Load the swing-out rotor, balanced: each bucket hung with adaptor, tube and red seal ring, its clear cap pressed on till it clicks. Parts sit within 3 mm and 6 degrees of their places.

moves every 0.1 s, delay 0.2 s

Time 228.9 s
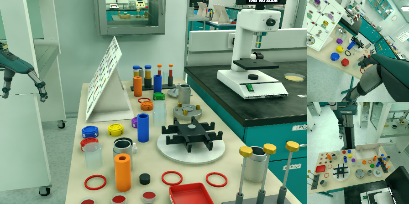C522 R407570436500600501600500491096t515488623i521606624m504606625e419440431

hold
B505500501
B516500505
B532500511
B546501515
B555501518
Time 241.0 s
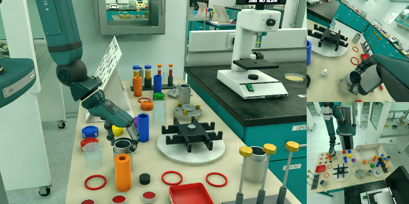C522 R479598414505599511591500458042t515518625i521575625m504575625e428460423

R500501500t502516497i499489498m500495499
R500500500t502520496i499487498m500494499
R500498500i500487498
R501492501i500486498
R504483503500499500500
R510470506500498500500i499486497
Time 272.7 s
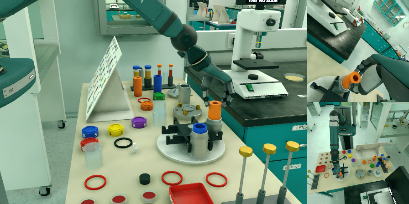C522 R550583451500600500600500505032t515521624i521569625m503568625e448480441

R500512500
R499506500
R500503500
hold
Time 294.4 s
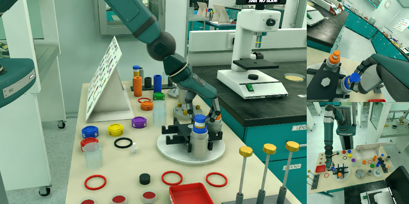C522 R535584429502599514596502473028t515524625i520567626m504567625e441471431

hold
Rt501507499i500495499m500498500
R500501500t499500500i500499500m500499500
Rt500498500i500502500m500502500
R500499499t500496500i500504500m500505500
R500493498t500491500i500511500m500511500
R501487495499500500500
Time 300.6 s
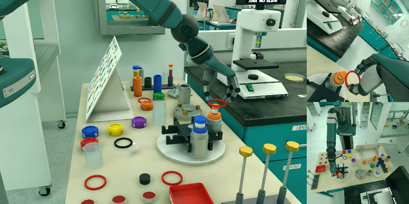C522 R550575446500600500600500504039t515519624i521572625m504575625e446477439

hold
R500500502500500499500
hold
hold
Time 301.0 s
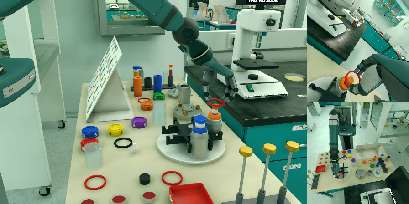C522 R551577451500600500600500506039t515519624i521572625m504575625e447479441

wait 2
R499503500
R499507500
R499511501
R500513501
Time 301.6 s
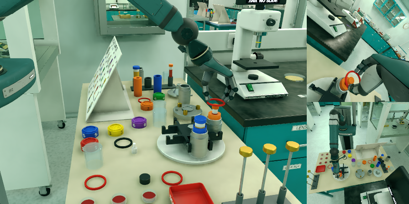C522 R550578451500600500600500506039t515519624i521572625m504575625e447479441

R500515500
R500517500
R500518500
R500518500
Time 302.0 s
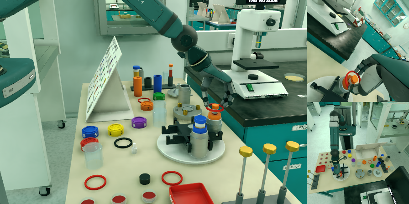C522 R550583452500600500600500506039t515519624i521572625m504575625e449481441

R500514500
R500510500
R500507500
R500505500
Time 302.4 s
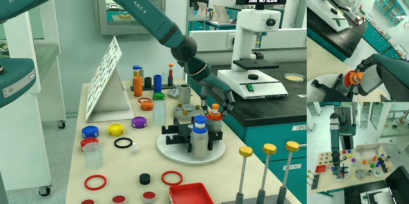C522 R550590452500600500600500506039t515519624i521572625m504575625e451485442

R500503500t500504499i500500499m500499499
R500503500t500498500i500505500m500503500
R500504500t500494500i500509500m500506500
R500504500t500493500m500506500
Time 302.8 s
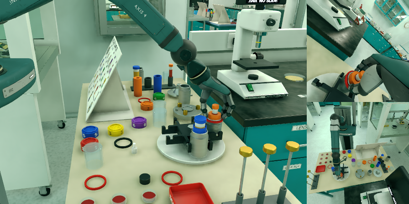C522 R550592452500600500600500506039t515519624i521572625m504575625e452486442

R500503500t500494500
hold
Rt500499500
hold
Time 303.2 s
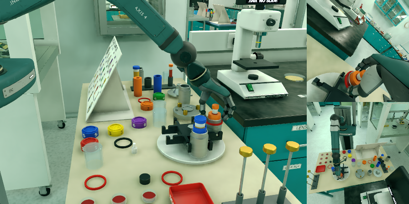C522 R550594452500600500600500506053t515513624i521581625m504581625e452487442

R500499499
R500491499
R499481499
R496467496
R492459489500502500500t500496500i500505500m500505500
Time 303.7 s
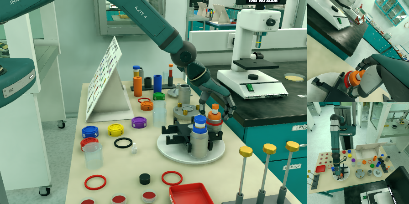C522 R550592451500600500600500506054t515512624i521581625m504581625e452486441

R483463478500504500500
R475476467500505501500
R469489459500507501500
R467497456500508500500
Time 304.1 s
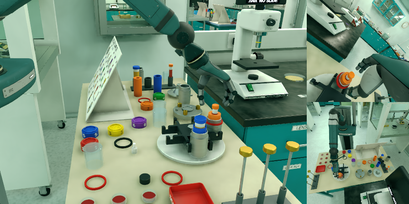C522 R547578447501600500600499504060t515509624i521585625m504585625e445476439

R465502455500508500500
R466507455500508501500
R470519460500507501500
R475532465500507501500
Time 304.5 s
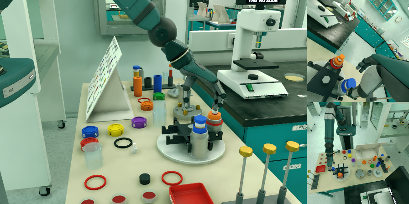C522 R533576430501600500600499493063t515508624i521586625m504586625e436467433

R478541469500506501500
R480545471500506500500
R480546473500505500500
R481544475500505500500
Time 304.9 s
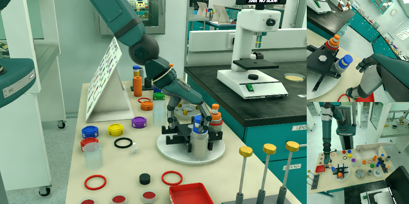C522 R522587416500600500598500483063t515508624i521586625m504586625e437467427

R485534480500504500500
R490524486500503500500
R494512492
hold
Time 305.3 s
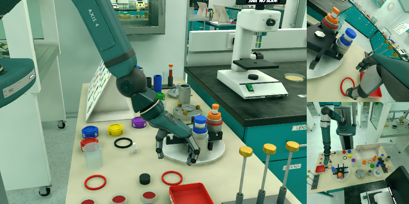C522 R515604406500600500597500476063t515508624i521586625m504586625e443476420

hold
hold
R501505500
R501510500
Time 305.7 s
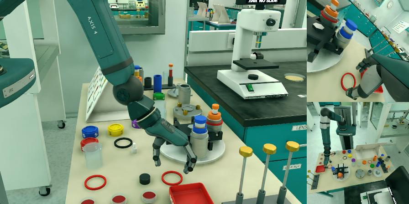C522 R513607404500600500597500474063t515508624i521586625m504586625e444478419

R501513500
R501513500t500507500i500495500m500495500
R500512500
R500509500i500495500m500495500
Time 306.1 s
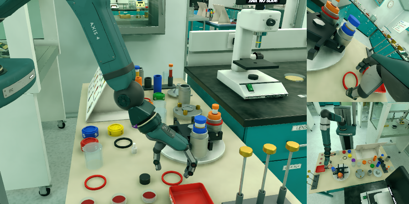C522 R514611404500600500597500474063t515508624i521586625m504586625e445480419

R500506500t500505500i500495500m500495500
R500504500i500495500m500495500
Rt500503500i500495500m500495500
Rt500503500i500495500m500495500
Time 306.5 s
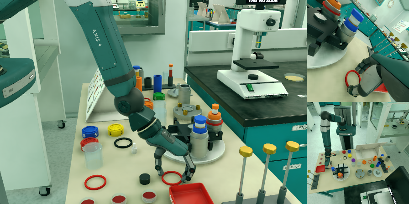C522 R514615404500600500597500474048t515516624i521579625m504579625e447483418

Rt500504500i500501500m500495500
R499500500i500501500m500501500
R499500500t500504500m500501500
R500500500t500504500
R500499500t500504500
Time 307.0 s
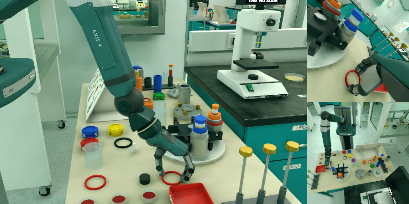C522 R514615404500600500597500474044t515518624i521577625m504576626e447483418

Rt500502500i500497500m500498500
R500499500t501506499i500494499m500496499
Rt501507499i500493499m500495499
hold
hold
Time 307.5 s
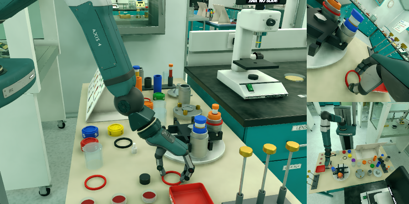C522 R514615404500600500597500474039t515521624i521575625m504576626e447483418

R501493500t500506499i500497500m500497499
R502483502t500505499i500498500
R505471507500498500500
R509461511500497500500
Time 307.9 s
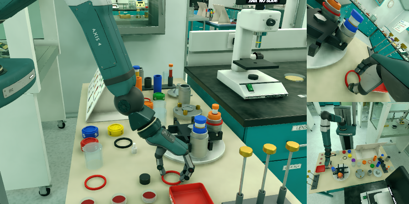C522 R514614404500600500597500474039t516521624i521573625m504576625e447482418

R513457515500496500500
R515456517500496500500
R516456519500496500500
R517457520500496500500
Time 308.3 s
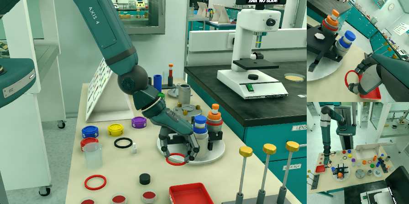C522 R517599408500600500598500478039t516521624i521573625m504576625e441473422

R518460522500495500500
R520466524500495500500
R523478528500495500500
R525491530500494500500
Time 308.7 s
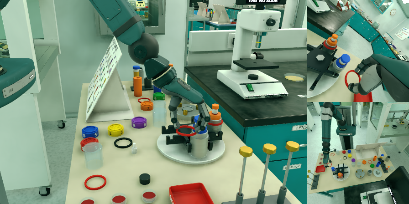C522 R524581416500600499599499484039t516521624i521573625m504576625e435466427

R520501525500495500500
R513506516500497500500
R506504508
hold
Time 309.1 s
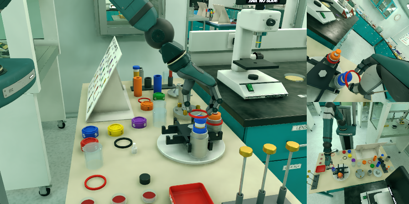C522 R533576427500600499600500492039t516521624i521573625m504576625e437467432

hold
hold
hold
hold
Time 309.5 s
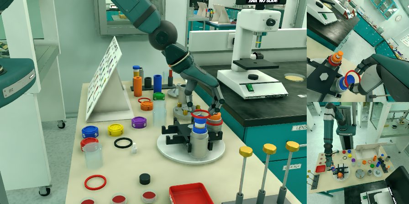C522 R535577429500600500600500493039t516521624i521573625m504576625e438468432

hold
R499503501
R499507501
R499511501
R500513501500500500500
R500516500
R500518500
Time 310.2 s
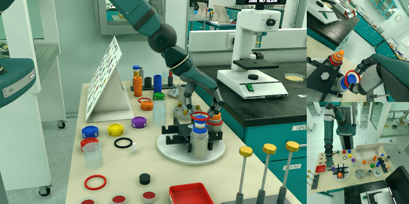C522 R535580429500600500600500493039t516521624i521573625m503576625e439469432

R500518500
R500518500
R500514500
R500511500
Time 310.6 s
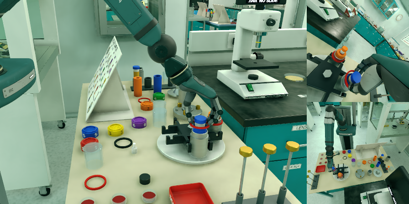C522 R535587429500600500600500493039t516521624i521573625m503576625e442473432

R500507500
R499506500
R499505500t500501500i499501500m501499500
R499504500t500496500i500505500m501503500
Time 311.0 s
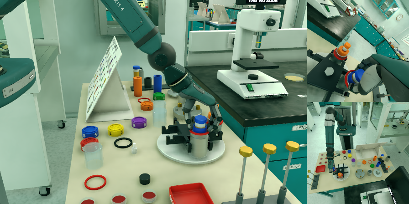C522 R535592429500600500600500493039t516521624i522574625m503576625e445476432

R500504500t500492500i500507500m501505500
R500505500t500491500i500507500m500505500
hold
Rt500497500i500501500
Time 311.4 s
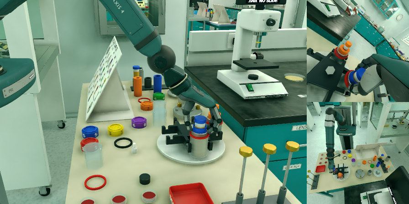C522 R535593429500600500600500493045t515518624i521578625m504578625e445476432

hold
hold
R500492500
R500482500
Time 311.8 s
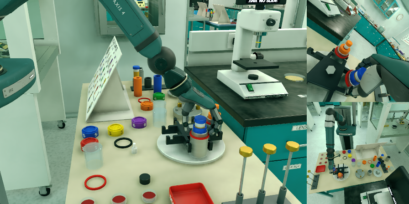C522 R535594429500600500600500493055t515512624i521581625m504582625e445477432

R500468501t500501500
R498459503t500495500i500506500m500506500
R493462512502501500500t500493500i500507500m500507500
R487472523504502499500
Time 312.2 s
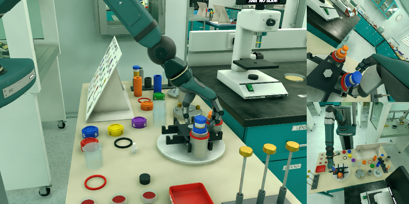C522 R535585430500600500600500493054t515512624i521581625m504582625e442473432

R482488534506502499500i500503500m500503500
R479500541507502499500
R477507544508502499500
R477509545508502499500
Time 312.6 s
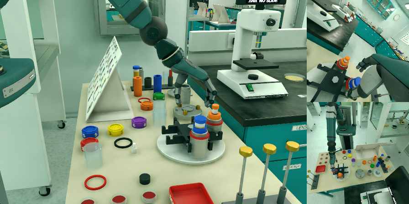C522 R529575440502600506600498491068t515505624i521588625m504588625e434464436

R477509546508501499500
R477509546508501499500
R476509546509501499500
R476509546509501500500
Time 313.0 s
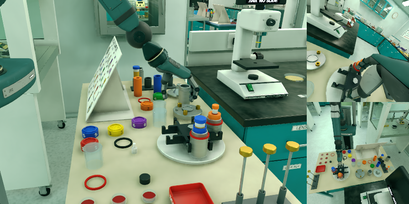C522 R519579459504598517599498489069t515505624i521589625m504589625e431462442

R477511545508500500500
R479514542508500500500
R484523532506500500500
R490530521504500501500
